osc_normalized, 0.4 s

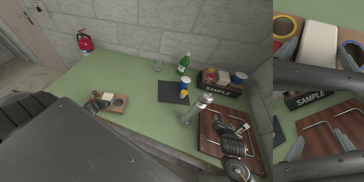R 582 -273 121, 87 -5 -48, -5 -100 0, 71. L 350 463 59, 70 28 -65, 37 -93 0, 93. Base. Head 32 52. Camera 114 40 712, 52 33 -79, 53 -85 0

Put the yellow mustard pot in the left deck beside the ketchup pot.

[0.000, 0.000, 0.000, 0.000, 0.000, 0.000, -0.30, -0.025, -0.008, 0.080, 0.000, 0.000, 0.000, -0.69, 0.000, 0.000, 0.000, 0.000, 0.000]
